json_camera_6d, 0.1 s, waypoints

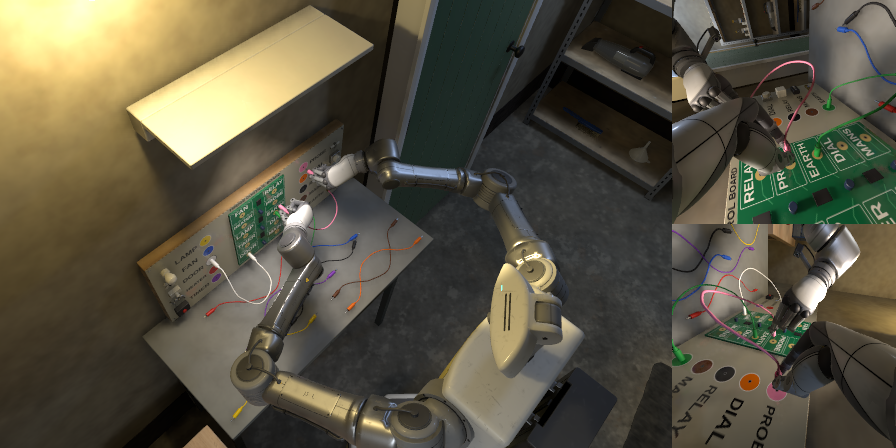R -64 -150 1538, -72 -17 67, -60 64 -48, 0, tips 16 38 135, 18 60 137, 7 48 68, -12 46 60. L -153 -41 1529, -63 -30 72, -73 54 -42, 0, tips 17 -40 134, 17 -62 135, 7 -49 68, -11 -46 61. Base. Camera 1492, 6 -55 -83
{"right": {"position": [-0.064, -0.150, 1.538], "rotation": [0.355, 0.746, 0.564, -0.598, 0.644, -0.476], "gripper": 0.000, "thumb": [0.016, 0.038, 0.135], "index": [0.018, 0.060, 0.137], "middle": [0.007, 0.048, 0.068], "ring": [-0.012, 0.046, 0.060]}, "left": {"position": [-0.153, -0.041, 1.529], "rotation": [0.266, 0.785, 0.560, -0.729, 0.544, -0.416], "gripper": 0.000, "thumb": [0.017, -0.040, 0.134], "index": [0.017, -0.062, 0.135], "middle": [0.007, -0.049, 0.068], "ring": [-0.011, -0.046, 0.061]}, "base": [0.000, 0.000, 0.000]}

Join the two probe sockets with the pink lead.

{"right": {"position": [-0.068, -0.152, 1.539], "rotation": [0.355, 0.749, 0.559, -0.613, 0.638, -0.466], "gripper": 0.000, "thumb": [0.021, 0.052, 0.131], "index": [0.020, 0.047, 0.132], "middle": [0.007, 0.047, 0.069], "ring": [-0.012, 0.046, 0.060]}, "left": {"position": [-0.155, -0.043, 1.531], "rotation": [0.269, 0.785, 0.558, -0.730, 0.544, -0.414], "gripper": 0.000, "thumb": [0.019, -0.060, 0.127], "index": [0.020, -0.043, 0.127], "middle": [0.007, -0.048, 0.068], "ring": [-0.011, -0.045, 0.061]}, "base": [0.000, 0.000, 0.000]}
